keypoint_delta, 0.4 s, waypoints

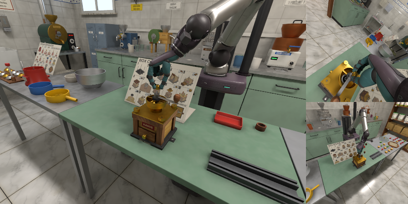R 26 185 517, -3 100 -7, -96 -1 27, 11, tips 14 33 125, 24 58 126, 6 58 125, -10 40 60, -20 38 55. Base. Camera 419, 2 45 89, 100 -4 0

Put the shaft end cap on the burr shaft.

R498515501493500501513501496t501509498i499496499m500496498r500500500l500501499 B500500500
